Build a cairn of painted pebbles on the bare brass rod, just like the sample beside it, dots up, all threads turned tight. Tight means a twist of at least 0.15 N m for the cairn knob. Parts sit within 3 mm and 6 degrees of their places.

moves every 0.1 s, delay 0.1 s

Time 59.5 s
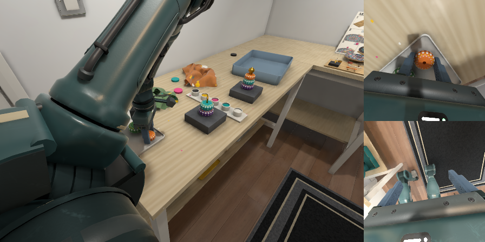C539 R576585258500600500567500426110e619539197 L471610365500600500489500401045e501497328 E547539

L500476501
L501462501500499501500
L505452502
L510447504500498500500e511482469
L517448508500498500500e511486471
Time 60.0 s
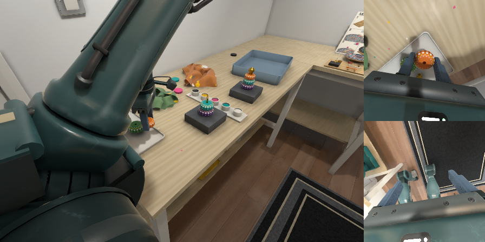C539 R576585258500600500567500426110e619539197 L473593365500600500490500400045e505491319 E547539

L526452513500498500500e513493475
L536462518500498500500e516501482
L543473521500497500500e516508490
L548484523e515512497
L551492524500498500500e514516503
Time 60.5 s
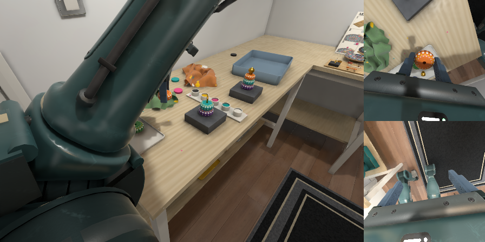C539 R576585258500600500567500426110e619539197 L490572373500600500495500400045e512488308 E547539

L552498525500498500500e513519508
L552502525500497500500e511521511
L551506524e509522514
L547510523501498499500e507523516
L535513518501498499500
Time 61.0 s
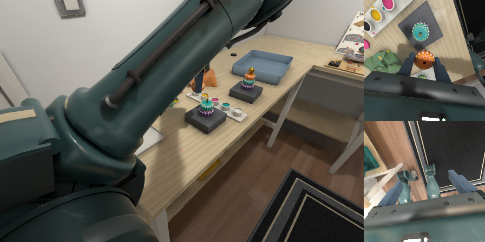C539 R576585258500600501567500426110e619539197 L517573385499600499498499400045e519499312 E547539

L520515510
L508512504
L502506501
L500502501
hold
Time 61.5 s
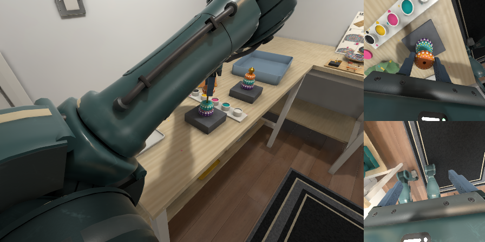C539 R576585258500600500567500426110e619539197 L525578389500600500500500400045e521505316 E547539

hold
L499504500
L499509500
L500511500
L501511500
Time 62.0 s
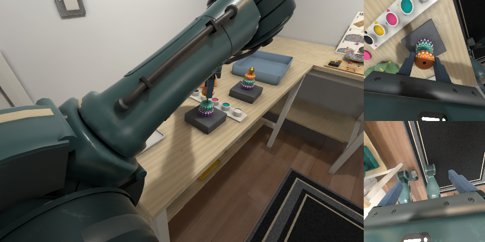C539 R576585258500600500567500426110e619539197 L525581389500600500500500400045e521506317 E547539

L500514500
L500518500
L500516500
L500512500
L500507500
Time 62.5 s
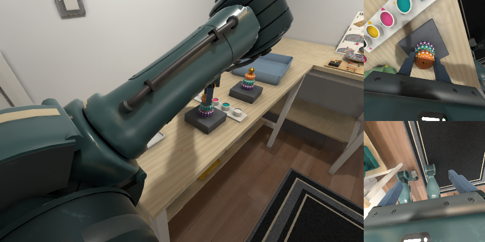C539 R576585258500600500567500426110e619539197 L525588389500600500500500400045e522510318 E547539

hold
hold
L500502500500500500513
hold
hold
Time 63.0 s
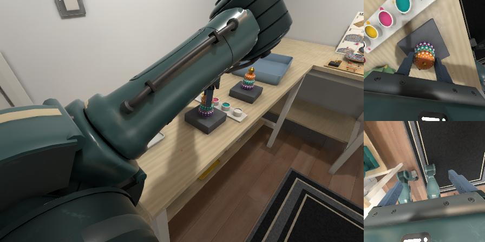C539 R576585258500600500567500426110e619539197 L525590389500600500500500400057e522511318 E547539

hold
L500495500
L500488500
L497478499500499500500
L492469497500498500500e494482494
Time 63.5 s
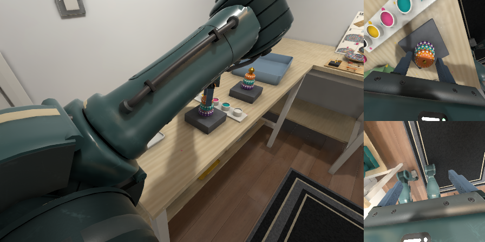C539 R576585258500600500567500426110e619539197 L525587389500600500500500400058e522510318 E547539

L479469494500495500482e492477491
L462478488500493500500e491477491
L450488485500492500500e491479491
L447495484499491500500e490482494
L446498484499491500500e489484498
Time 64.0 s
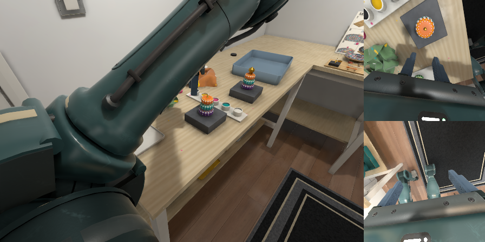C539 R576584258500600500567500426110e619539197 L508575384500600501511501401040e518499313 E547539

L447500483499491500500e488486500
L447500483500491500500e486487502
L447501484500491500500e484488504
L446501484500491501500e482489507
L446501484499491501500e481490509
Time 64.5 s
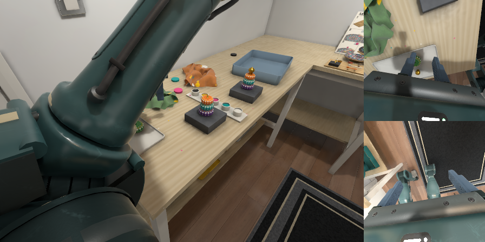C539 R576585258500600500567500426110e619539197 L480575376501600500527500404040e511491314 E547539

L447504484499491500500e479492512
L448509485500491500500e477494515
L451518485500491501500e476498518
L456527486500491501500
L466535490500492500500
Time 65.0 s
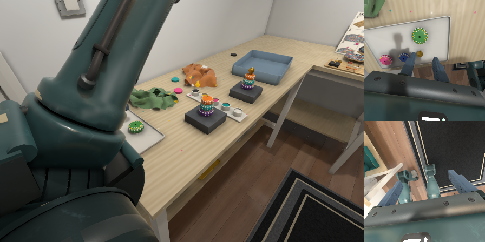C539 R576585258500600501567500426110e619539197 L452580368500600500543500410040e499488321 E547539

L477541494500492500500
L488539496500494501500
L496528498500496501500
L500516500
L500506501
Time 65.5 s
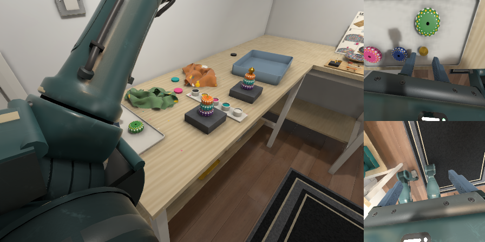C539 R576585258500600500567500426110e619539197 L443597366500600500552500415040e490494332 E547539

hold
hold
hold
L500506500
L500513501500500499500
L500518501
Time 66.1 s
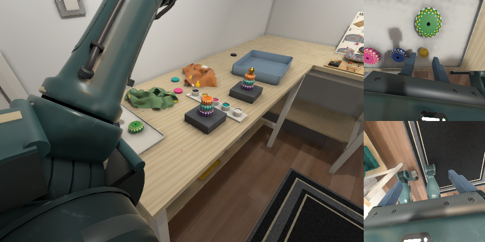C539 R576585258500600501567500426110e619539197 L443600366500600500552500415040e490495333 E547539

L500520501
L500518500
L500515500e493505506
L500508501
hold
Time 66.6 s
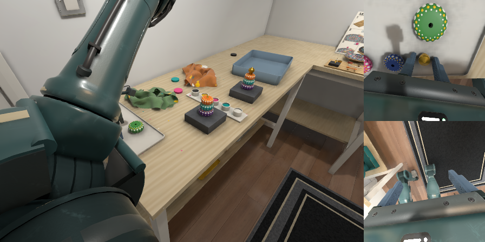C539 R576585258500600500567500426110e619539197 L443609366500600500552500415040e486499338 E547539

L500500500
hold
L500500500500500500460
hold
hold
hold
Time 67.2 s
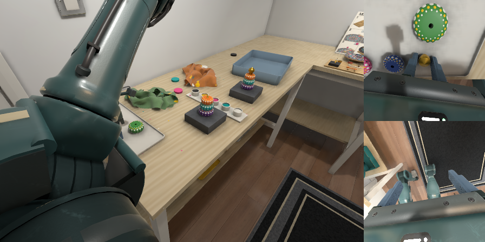C539 R576585258500600500567500426110e619539197 L443609366500600500552500415027e486499338 E547539

hold
hold
L500498500
L500492500
L500483500
L501469500500498500500
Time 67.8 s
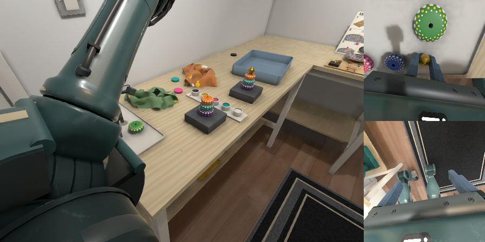C539 R576585258500600500567500426110e619539197 L443606367500600500552500415024e487498336 E547539

L502456500500495501500
L508448502500493501500
L515447504499493500500e523484474
L525450508499492500500e524488473
L533457510500492500500
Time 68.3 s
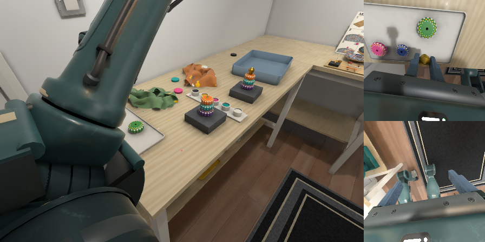C539 R576585258500600500567500426110e619539197 L448583368500600500560500420024e496491327 E547539

L543468513500492500500
L550479515500492500500
L554489516500492500500
L555495516500492500500e523512488
L555498516500492499500
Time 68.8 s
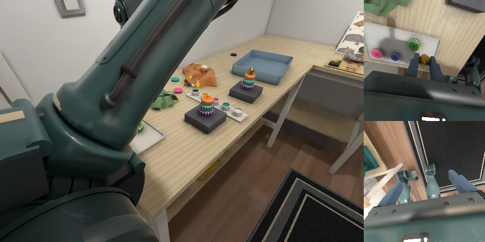C539 R576585258500600500567500426110e619539197 L473570375499600500571501430024e511493315 E547539

L555500517500492499500
L556500517500491500500
L556500517500491500500e514516496
L555501517501492500500e511515499
L554503516501492499500e509516502
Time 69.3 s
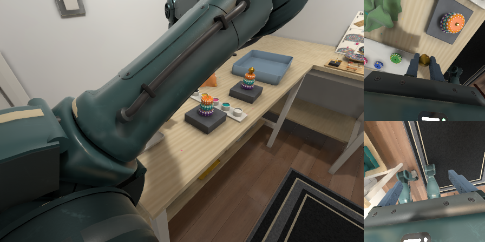C539 R576585258500600500567500426110e619539197 L502570383499600499581500441024e521501312 E547539

L552507516501492499500e508518505
L546511514501493500500e505517508
L530514509500495500500e504515507
L515515505500497499500
L504510502
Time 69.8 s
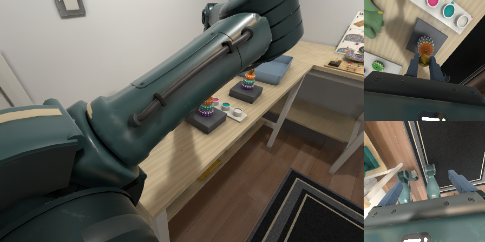C539 R576585258500600500567500426110e619539197 L524576389499600499587500451024e525510314 E547539

hold
hold
hold
L500503500
L501507500
L501508500
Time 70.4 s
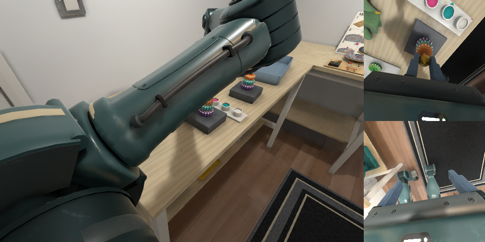C539 R576585258500600500567500426110e619539197 L525578389500600500587500451024e525512315 E547539

L500507501
L500506500
L500506500
L500504500
hold
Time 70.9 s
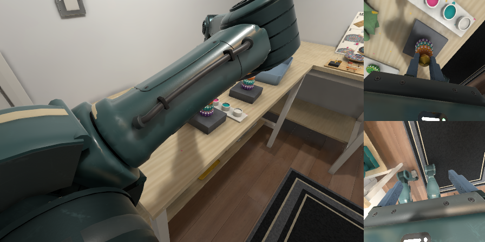C539 R576585258500600500567500426110e619539197 L525582389500600500587500451025e526514315 E547539

hold
L501501500500511500500
L501501500500524500500
L501501500500539500500
L501501500500551500500e494490501
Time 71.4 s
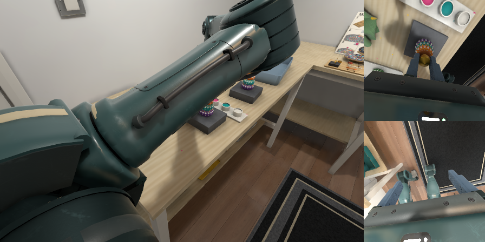C539 R576585258500600500567500426110e619539197 L525582389500600500579500438024e526513315 E547539

L501501500500557500500
L501501500500558500500
L501501500500559500500
L501501500500559500500
L501501500500559500500e491489504
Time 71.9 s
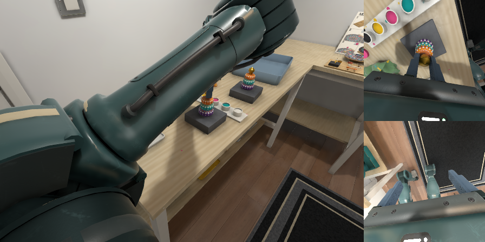C539 R576585258500600500567500426110e619539197 L525582389500600500493500400024e523509316 E547539

L501501500500559500500
L501501500500559499500e495494503
L501501500499558500500
L501501500500558500500e500501501
L501501500500558500500
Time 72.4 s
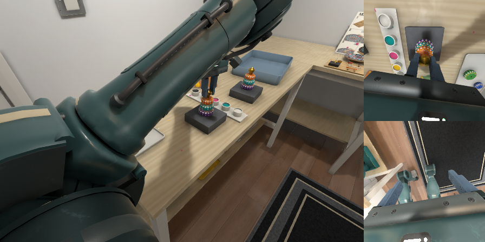C539 R576585258500600501567500426110e619539197 L525582389500600500410500456025e520505317 E547539

L501501500500558500500e501501500
L501501500500558500500e502502500
L501501500500558500500e502502500
L501501500499558500500e500501501
L501501500499559500500
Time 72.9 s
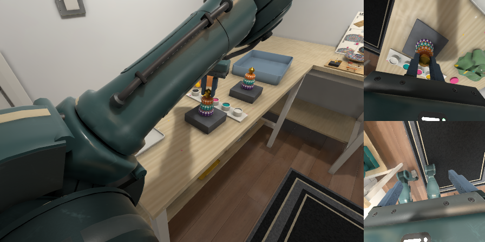C539 R576585258500600500567500426110e619539197 L525582389500600500423500564024e520505317 E547539

L501501500500555500500e498498501
L501501500500542500500e502502499
L501501500500529500500
L501501500500521500500
L501501500500520499500
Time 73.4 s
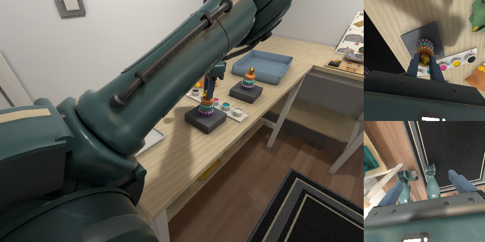C539 R576585258500600500567500426110e619539197 L525582389499600500485500599024e520505317 E547539

L501501500500519500500e501502500
L501501500500522500500e504505499
L501501500500534500500
L501501500500548500500e499499501
L501501500499556500500
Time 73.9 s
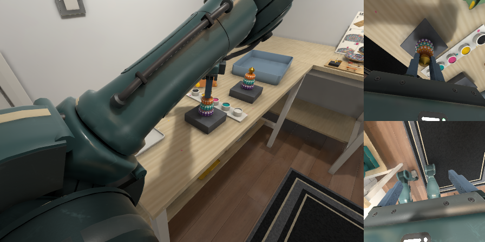C539 R576584258500600500567500426110e619539197 L525582389499600500528500596024e520505317 E547539

L501501500499555500500
L501501500500535500500
L501500500500514500500
hold
hold
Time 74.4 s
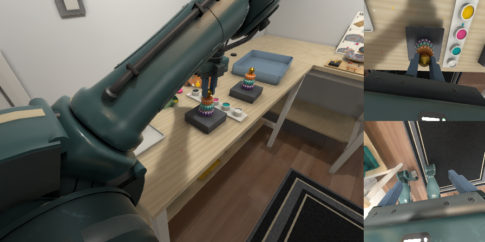C539 R576584258500600500567500426110e619539197 L525582389499600501584500554024e518503318 E547539

L501501500499497499511
L501501500499491499500
L500500500500473500500
L500499501500455500500
L500500500500445500500
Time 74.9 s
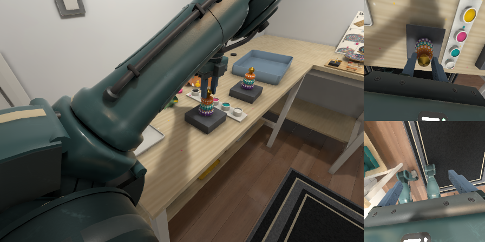C539 R576584258500600500567500426110e619539197 L525582389500600500574500567035e518503318 E547539

L500500500500443500500
L499500500500443500500
L499500500500443500500
L500501500500443500500
L500500500500443500500
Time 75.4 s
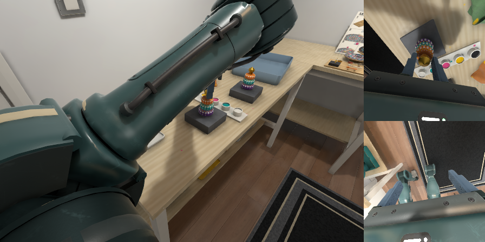C539 R576584258500600500567500426110e619539197 L525582389500600500482500598035e523509316 E547539

L500500500500444500500
L500500500500443500500
L500500500500443500500
L500500500500443500500
L500500500500443500500e503506499
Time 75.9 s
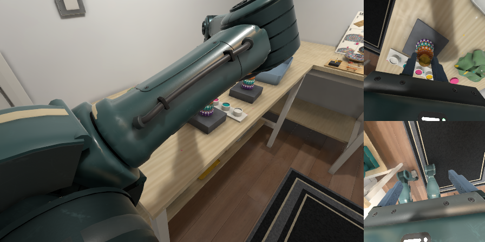C539 R576584258500600500567500426110e619539197 L525582389500600500407500536035e526514315 E547539

L500500500500443500500
L500500500500443500500
L500500500500443500500
L499500500500443500500
L499501500500443500500e502505500
